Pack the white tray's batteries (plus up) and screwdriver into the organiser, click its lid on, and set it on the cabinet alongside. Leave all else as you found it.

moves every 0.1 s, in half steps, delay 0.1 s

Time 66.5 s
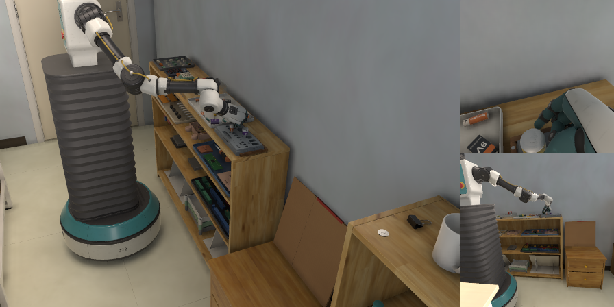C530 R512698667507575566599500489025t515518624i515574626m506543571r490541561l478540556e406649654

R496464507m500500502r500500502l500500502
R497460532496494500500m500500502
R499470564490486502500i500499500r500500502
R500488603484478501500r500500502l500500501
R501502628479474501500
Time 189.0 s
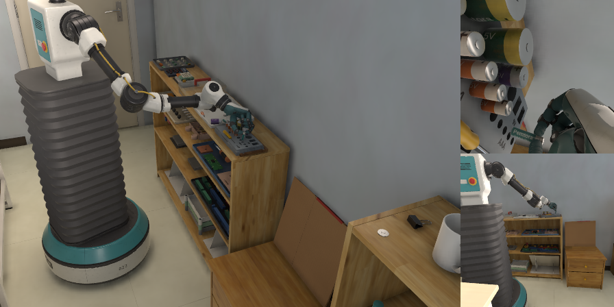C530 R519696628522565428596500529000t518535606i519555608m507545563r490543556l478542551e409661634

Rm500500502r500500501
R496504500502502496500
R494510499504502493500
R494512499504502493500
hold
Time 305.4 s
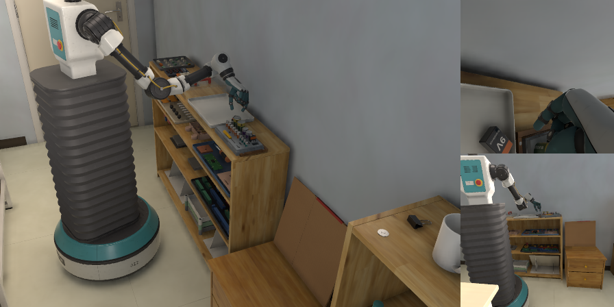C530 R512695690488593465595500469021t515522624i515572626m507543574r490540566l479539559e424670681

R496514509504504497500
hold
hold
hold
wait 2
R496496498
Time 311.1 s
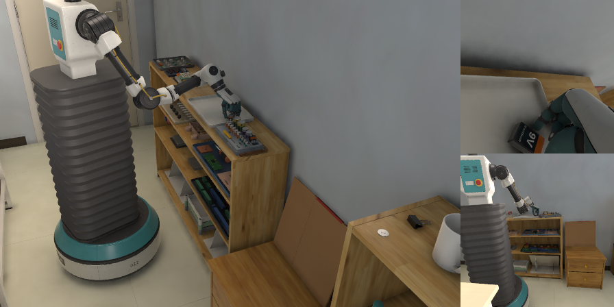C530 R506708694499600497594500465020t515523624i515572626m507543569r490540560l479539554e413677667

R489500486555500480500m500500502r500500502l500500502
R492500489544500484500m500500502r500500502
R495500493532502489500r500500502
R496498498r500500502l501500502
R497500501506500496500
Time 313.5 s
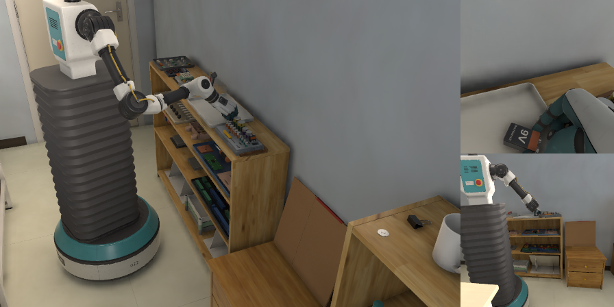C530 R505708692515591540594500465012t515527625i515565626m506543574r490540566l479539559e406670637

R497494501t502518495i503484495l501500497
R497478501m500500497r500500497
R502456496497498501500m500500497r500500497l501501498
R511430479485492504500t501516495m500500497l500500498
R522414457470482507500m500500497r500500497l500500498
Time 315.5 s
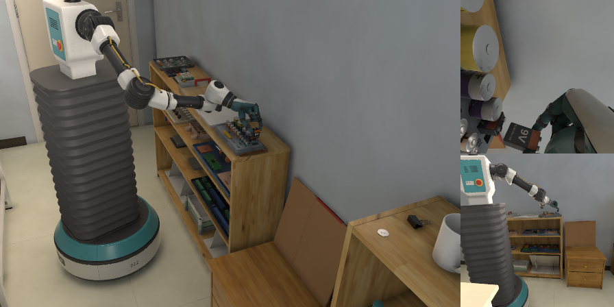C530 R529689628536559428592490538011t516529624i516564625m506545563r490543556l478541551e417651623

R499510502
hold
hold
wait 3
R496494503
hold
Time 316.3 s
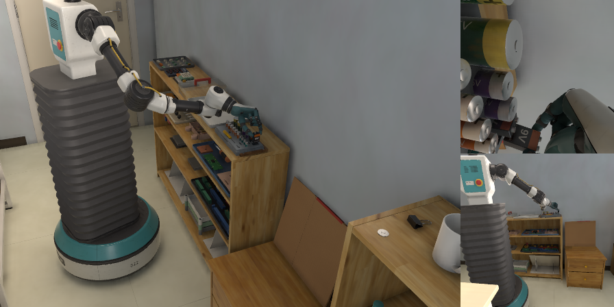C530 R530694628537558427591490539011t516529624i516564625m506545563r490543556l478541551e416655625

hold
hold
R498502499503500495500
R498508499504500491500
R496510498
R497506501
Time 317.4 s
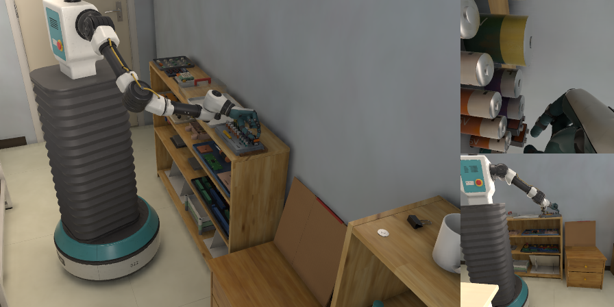C530 R529696627540556427591487540000t516539621i517553622m506545563r490543556l478541551e414656625

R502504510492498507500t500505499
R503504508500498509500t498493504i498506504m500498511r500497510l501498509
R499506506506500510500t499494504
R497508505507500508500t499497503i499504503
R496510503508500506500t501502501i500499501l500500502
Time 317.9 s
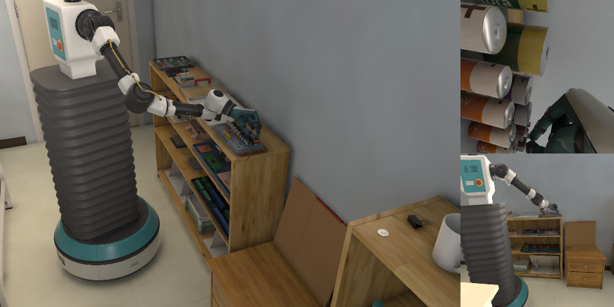C530 R530698629538554425591494541000t514538623i516555624m506543571r490540563l479539558e415659629

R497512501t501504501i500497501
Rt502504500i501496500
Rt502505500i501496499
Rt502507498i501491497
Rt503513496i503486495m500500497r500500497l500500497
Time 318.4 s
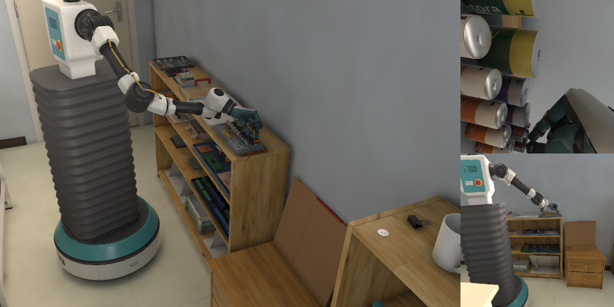C530 R530697629537557427591495542000t513540624i516554626m506543574r490540566l479539560e416658629

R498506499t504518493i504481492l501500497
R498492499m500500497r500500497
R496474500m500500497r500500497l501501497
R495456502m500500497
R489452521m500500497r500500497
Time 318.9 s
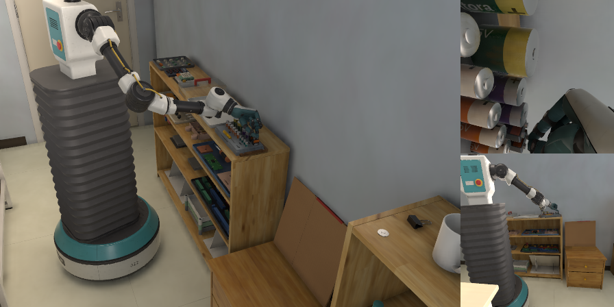C530 R530696629536558427591495541000t513543624i516552625m506543570r490540562l479539556e416657628

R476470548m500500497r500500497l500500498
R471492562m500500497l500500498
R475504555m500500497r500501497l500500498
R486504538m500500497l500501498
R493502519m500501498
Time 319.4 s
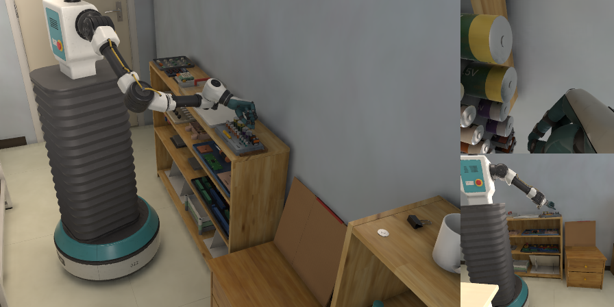C530 R525691638536558427591495541000t513543624i517552625m506543565r491540558l479540553e415657628

Rt502507497i502491497m500500497r499501498l500501498
Rt502501499i501497499m500501499r499501499l500501499
Rt502501499m500501501r499501501l500500501
Rt502501499i501498499m500501503r500500501
Rt501496500i500506501m500499506r500500501
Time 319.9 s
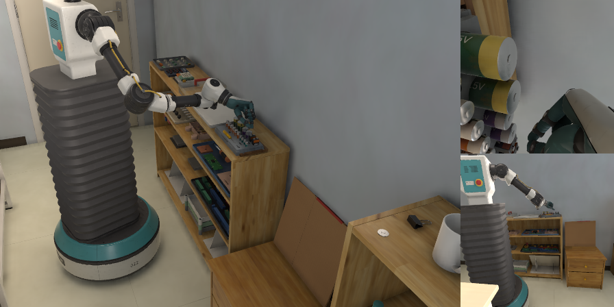C530 R525692640536558427591495541000t514541624i517552625m506544563r490542556l478542551e415659629

Rt501482503i500522504m499498522r500500502l501499501
Rt499463502i503539502m498519549r500499504l500500502
Rt501457500i504543498m499554554r500499503l500500503
Rt501465497i506529496m501557538r500499506l500499503
Rl500499503
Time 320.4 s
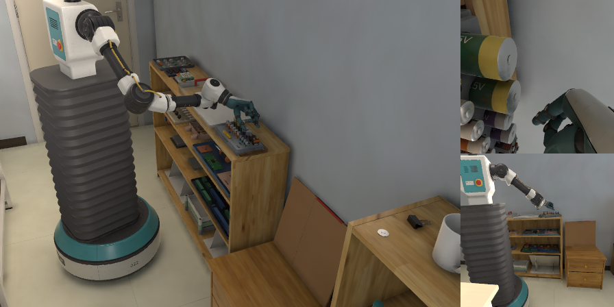C530 R525692640536558427591495541048t514509627i519585629m505559613r490541560l478541554e415659629

Rt500489497i503513496m501518500r500500504
Rm500510500r500500502l500500502
Rm500507500r500500502
R498496504t500508501i500499499m500494500l501499502
R491496518502494501500t500519502i500490500m500488500l501499502
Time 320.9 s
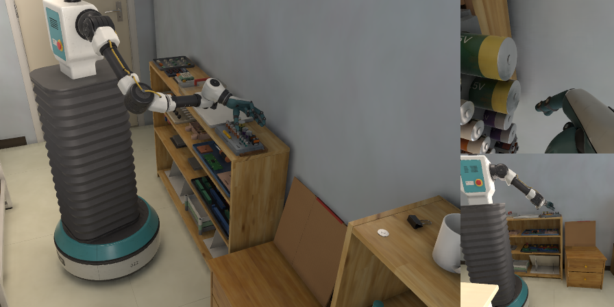C530 R525692640536558427591495541096t515488622i523602626m506605625r490540565l478540558e415659629

R481492538505488503500
R468488564510478507500t500515501m500488500
R458484588513470509500t500512500i501493499m500488500
R451482607514464512500t500512500i500490500m500488500
R448482617516462513500t500511500i500489500m500488500
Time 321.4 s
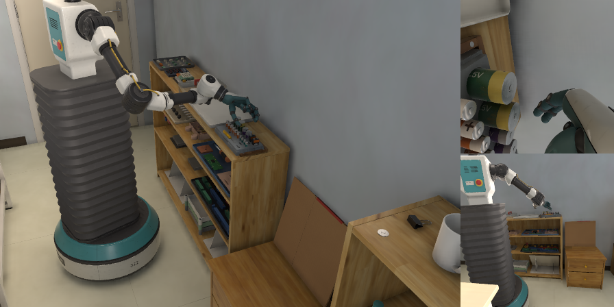C530 R520691652543563435585496552065t515509625i523591626m506588625r490540566l479539560e413657626

R447482619515460514500t500510500i500489500m500488500
R446484621516460517500t500509500i500489500m500488500
R449484620515460519500t500504500i500488500m500495500
R450484622513460518500t500503500i500494500m500495500
R450482622511458519500t500500499m500499500
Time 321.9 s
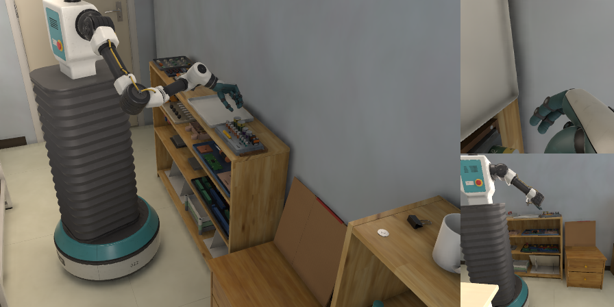C530 R508688681552576460564497577033t515524625i524573626m506571625r490540566l479539560e411659627

R449484624511458519500t500505499i500498499m500496499r500500499l500500499
R450484622510460521500t500502500i500497500m500498500l501500500
R450484622509460522500t500505499i500496499m500497499l500500499
R451482621507458521500t501510498i499494499m500495499r500500497l500501498
R451484621505458521500t500499500i501500500m501500500r500500501l500500501
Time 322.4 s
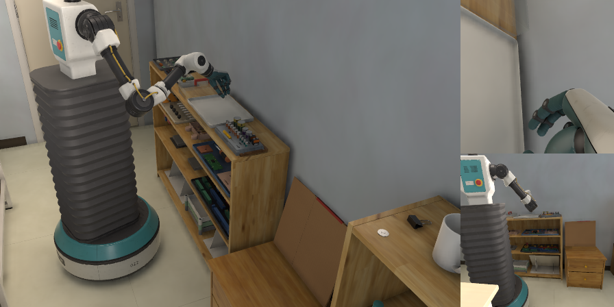C530 R496685711548586484536498593025t515527624i524567625m506567625r490540566l479539559e412672646

R451486621503460521500i500502501m500501501r500500501l500500501
R451486625502460523500m500503501
R451484625502460523500i500501500
R451484625500460522500
R450486622498460521500
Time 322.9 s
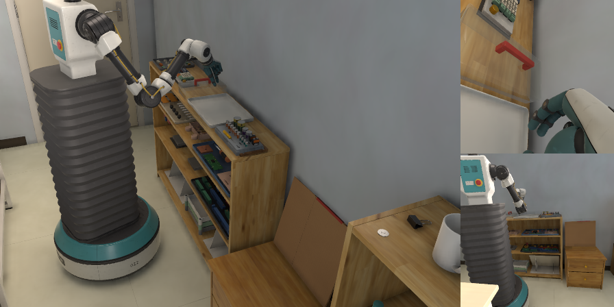C530 R484682741534594500503499600026t515527624i523567626m506567625r490540566l478539559e414677679

R449486624496460521500
R452488623496460521500
R451488625494460521500
R451488625492460521500
R450490622491460518500
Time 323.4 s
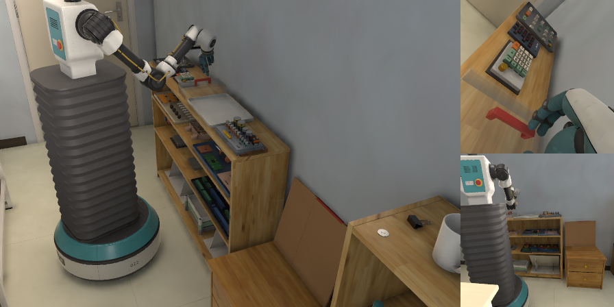C530 R473680771515599506470499595026t515526624i524567625m506568625r490540566l478539559e415667711

R453494611492464516500
R460498598493470514500
R470502572495478511500
R479504546495486506500
R487504521
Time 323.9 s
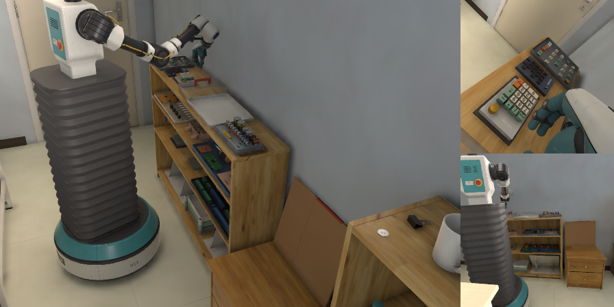C530 R462680797501600501444500583026t515526624i524567625m506568625r490540566l478539559e417647731

R492500507500498500500
hold
hold
hold
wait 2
R498498499
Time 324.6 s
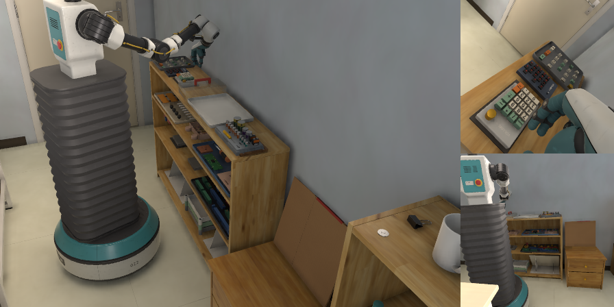C530 R461681800500600500442500581026t515526624i524567625m506568625r490540566l478539559e418644733

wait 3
B499501496
B495502483
B490504465
B487505451
B486506448
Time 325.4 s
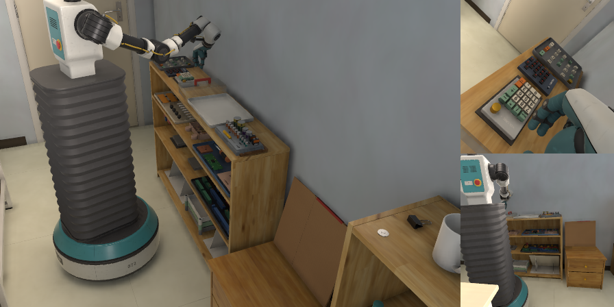C530 R464682793500600500446500584026t515526624i524567625m506568625r490540566l478539559e417644729

B488505457
B492503474
hold
hold
hold
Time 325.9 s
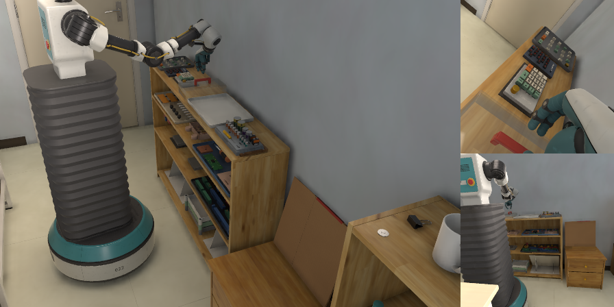C530 R467681775500600500457500590026t515526624i524567625m506568625r490540566l478539559e414643717

hold
hold
hold
hold
hold
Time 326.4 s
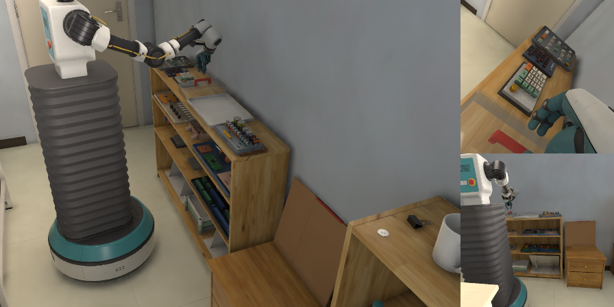C530 R468681775500600500457500590026t515526624i524567625m506568625r490540566l478539559e414644717

hold
R500510500500502500500
R501524498500504500500
R501540498500504500500
R501544498500504500500
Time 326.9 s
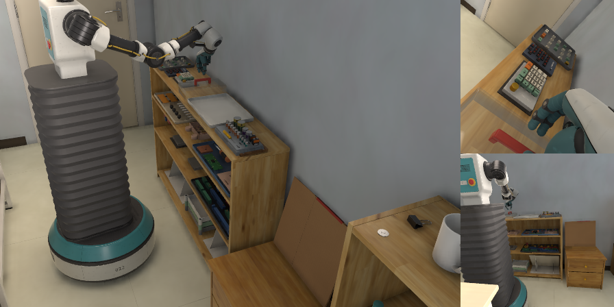C530 R468683775500600500458500591026t515526624i524567625m506568625r490540566l478539559e413644717

R500540500
R498532499
R497518501
hold
hold
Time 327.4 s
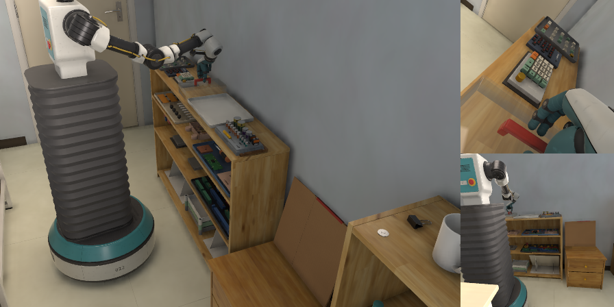C530 R469693775499600500459500591026t515526624i524567625m506568625r490540566l478539559e413646716

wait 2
Rt500504500i500496500m500495500
hold
Rt500504500i500495500m500495500
Rt500504500i500495500m500495500
Ri500495500m500495500
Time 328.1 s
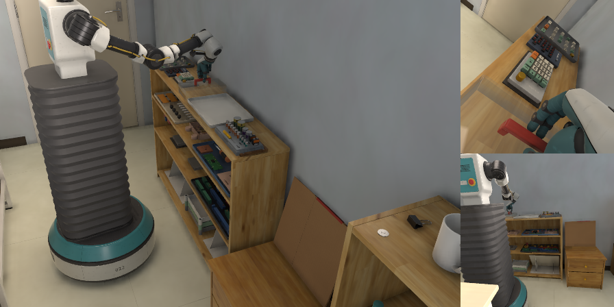C530 R469693775499600500459500591018t515530624i524563625m506563625r490540566l478539559e413646716

Rt500503500i500495500m500495500
Rt500503500i500495500m500494500
Rt500501500i500499500m500499499
Rt501507498i499498499m500497498r500500499l501500499
Rt501515495i498495497m500495496r500500497l501500497
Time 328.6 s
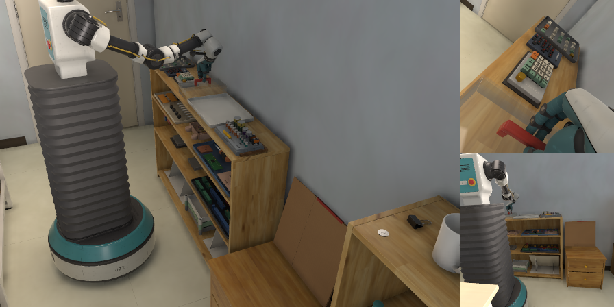C530 R469693775499600500459500591012t515531625i524558626m506558626r490540566l478539559e413646716

R497494501t502518494i498493497m499492496
R497476501t501516494r500500497
R497456496i499492498m499491497r500500497l501500498
R497446483501506498500t501515495i499491497l501501498
R500448460500512500500r500500497l501501498
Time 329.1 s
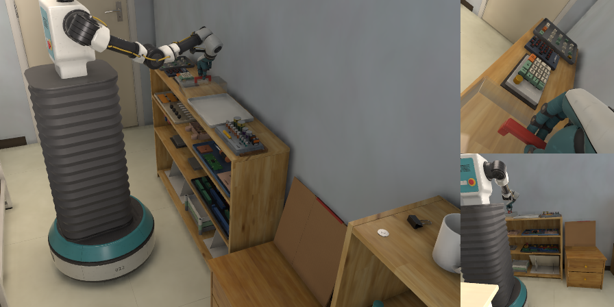C530 R469688775500600500460500591009t515534624i523558625m506558625r490540562l479539556e413645716

R504458426500524500500r500500497l500500498
R509466397500532500500
R511476376499538502500t501516495i499492497m500492496r500501497l500500498
R515476367497542501500
R518478366498544499500
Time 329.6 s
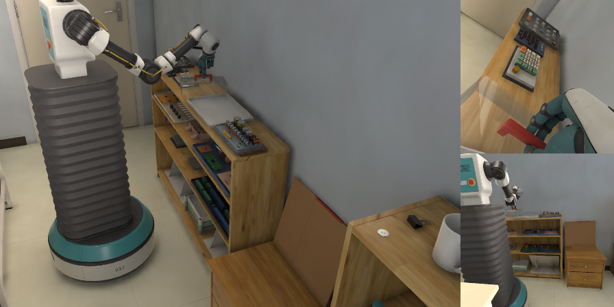C530 R471680753500600500482499598009t515533624i524558625m506557626r490540558l479540553e411659704

R522478368500544500500r499501499l500501499
R524480367500544500500
R529480367499544502500
R532484369499544502500r500501499l500501499
R538484371500544500500
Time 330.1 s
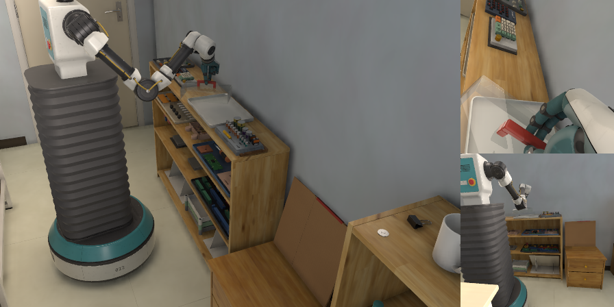C530 R477676720500600500519500598009t515533624i524557625m507557626r490541557l478541552e413668674

R540484370500544500500
R544484372500544500500
R547484371498546499500
R550486373498546499500
R555486378500546500500
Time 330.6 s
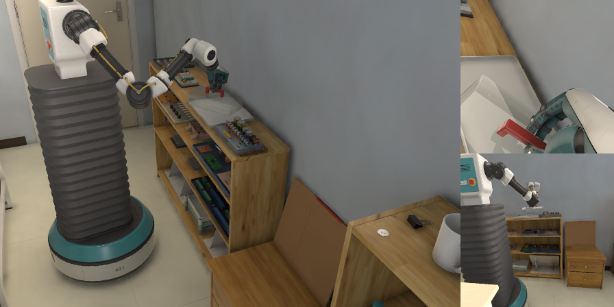C530 R488673689500600500554500584009t515533624i524557625m507557626r490542556l478542551e413660639

R559488378500546500500
R562490381500544500500
R564492382498544499500
R565494387498544499500
R564498395498542499500
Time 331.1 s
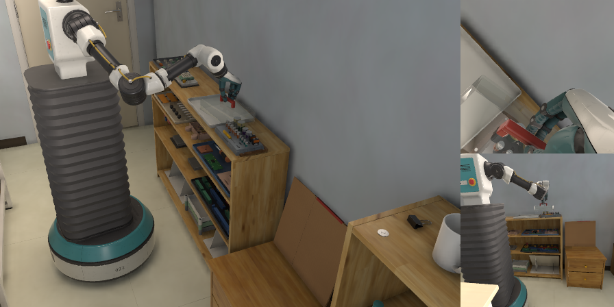C530 R502672662499600501579500562009t515533624i524557625m507557626r490542556l478542551e412646620

R550506422498532499500
R534514450499520497500
R514512480499510497500
hold
R496498500
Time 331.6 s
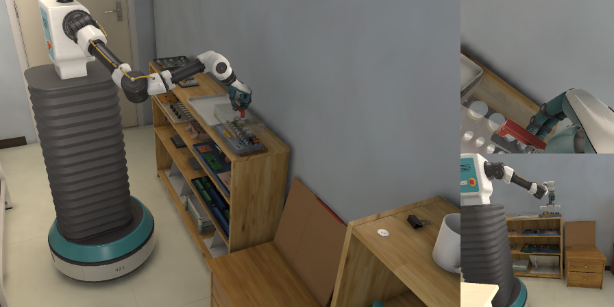C530 R513674645500600501591500541009t515533624i524557625m507557626r490542556l478542551e414644621

R496496500
hold
hold
R503500504
R506506505499500497500
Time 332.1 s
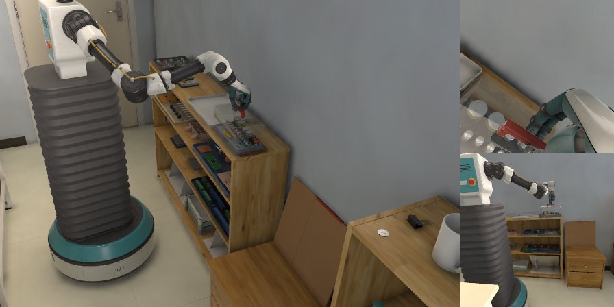C530 R513674644500600500591500541009t515533624i524557625m507557626r490542556l478542551e414644621

R506518505
R501528503
R497534501
R497534501
R497528501
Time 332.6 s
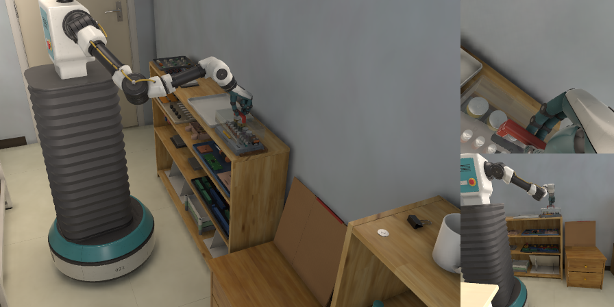C530 R514680645501600500591499541009t515533624i524557625m507557626r490542556l478542551e414647624

R496520503501500498500
R497508501
hold
hold
hold
